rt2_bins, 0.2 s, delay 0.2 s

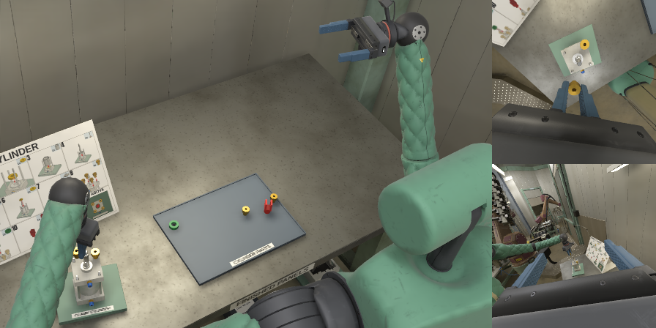R 731 -159 681, 7 99 -7, 100 -8 -6, 110. L 619 511 252, 0 -1 -100, -63 -78 1, 21. Base. Camera -383 644 1656, 60 -33 -73, -37 -92 12

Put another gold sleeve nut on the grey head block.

0 128 128 128 128 128 128 0 128 129 111 128 128 128 255 128 128 128
